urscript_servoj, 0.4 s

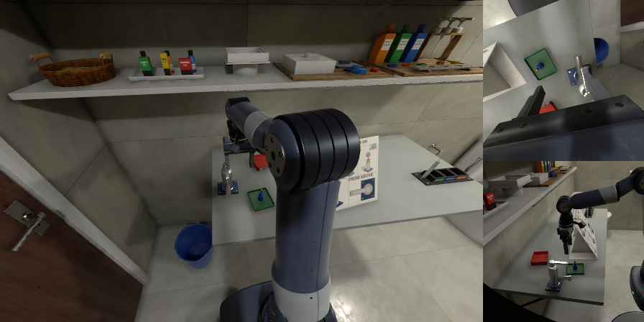R joints -5 25 74 0 82 9, 511 39 223, -1 0 -100, 7 100 -1, 78. Torso joints 492. Base. Head -12 40. Camera 24 136 667, 74 -16 -65, -21 -98 0
servoj([-0.0871, 0.4404, 1.2888, -0.0022, 1.4267, 0.1601])
rq_move(74)
set_torso([0.492])
set_base([0.000, 0.000, 0.0000])
set_head([-0.2096, 0.7049])

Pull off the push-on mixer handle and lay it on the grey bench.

servoj([-0.1525, 0.4948, 1.2207, -0.0017, 1.4410, 0.2346])
set_base([0.000, 0.000, -0.0005])
set_head([-0.2118, 0.7048])
